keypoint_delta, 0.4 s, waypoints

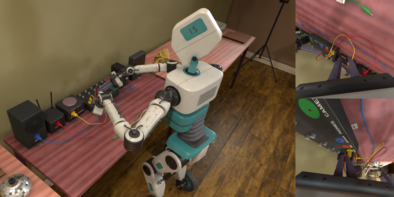R -220 1064 1392, -77 53 -36, 43 1 -91, 10. L -211 1019 1147, -32 79 53, -15 50 -85, 26. Base. Camera 1180, 7 61 79, 99 -11 0

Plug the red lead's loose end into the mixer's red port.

R497514500502494489493493507 L500500500 B500500500
